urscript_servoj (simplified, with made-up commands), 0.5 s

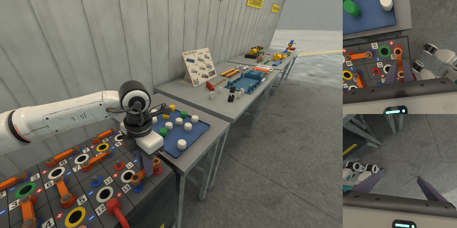R joints 33 111 -18 102 111 -102 5, 302 -527 208, 0 0 -100, 0 -100 0, 128. L joints 89 18 -84 94 -91 96 25, 444 32 71, 0 0 -100, -77 -63 0, 17. Torso joints 315. Base. Camera 158 -12 464, 83 -11 -54, -13 -99 0
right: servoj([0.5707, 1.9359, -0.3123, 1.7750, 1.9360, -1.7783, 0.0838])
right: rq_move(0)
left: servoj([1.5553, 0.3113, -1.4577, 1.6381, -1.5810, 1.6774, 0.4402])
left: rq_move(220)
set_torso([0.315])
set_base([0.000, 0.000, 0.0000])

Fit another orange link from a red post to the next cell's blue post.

left: servoj([1.5235, 0.3119, -1.4773, 1.6326, -1.6056, 1.6514, 0.4414])
left: rq_move(254)
set_base([0.000, 0.000, -0.0003])
